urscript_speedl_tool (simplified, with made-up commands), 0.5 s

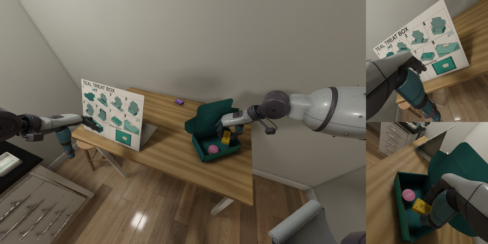R 221 495 383, 3 100 4, -93 1 38, 31, tips 22 29 153, 30 80 155, 6 81 154. L -422 429 308, -1 100 -1, -19 -1 -98, 119, tips 21 14 152, 29 -128 154, 6 -131 154. Base. Head -24 46. Camera 586, 0 72 69, 100 0 0

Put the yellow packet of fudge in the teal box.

right: speedl(in_tool([0.002, 0.002, 0.097, 0.00, 0.00, -0.01]), a=5)
right: rq_move(221)
right: set_thumb([0.000, 0.000, 0.000])
right: set_index([0.000, 0.000, 0.000])
right: set_middle([0.000, 0.000, 0.000])
left: speedl(in_tool([0.000, 0.000, 0.000, 0.00, 0.00, 0.00]), a=5)
left: rq_move(0)
left: set_thumb([0.000, 0.000, 0.000])
left: set_index([0.000, 0.000, 0.000])
left: set_middle([0.000, 0.000, 0.000])
set_base([0.000, 0.000, 0.000])
set_head([0.00, 0.00])
